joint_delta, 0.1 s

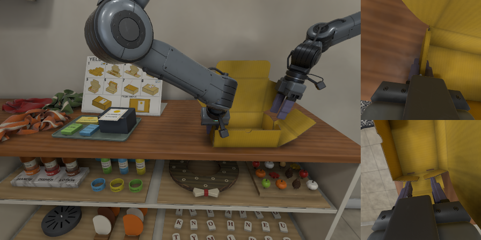R joints 40 45 -96 114 -45 -39 45, 232 -116 105, 0 24 -97, 100 2 0, 50. L joints -27 20 -49 98 43 -34 18, 231 127 31, 56 2 -83, 3 -100 0, 13. Torso joints 697. Base. Camera -456 219 383, 91 4 -41, 4 -100 -1

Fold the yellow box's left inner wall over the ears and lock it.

R485487495463526508475500 L504493501480498507508494 T499 B500500500
